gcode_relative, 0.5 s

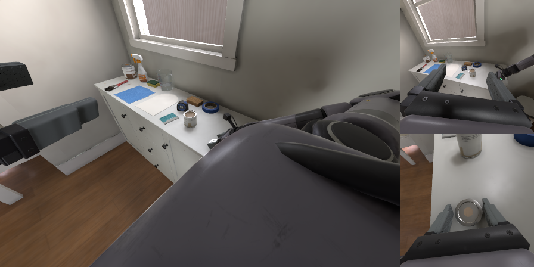R 342 -460 819, 71 -1 -71, -1 -100 0, 69. L 365 -66 1211, 40 -90 -16, -88 -34 -32, 94. Camera 111 -64 1290, 47 -57 -68, -77 -64 0

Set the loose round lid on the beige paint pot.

T1 G91 G1 X16.0 Y-4.2 Z29.5 A0.0 B0.0 C0.0 S57.0
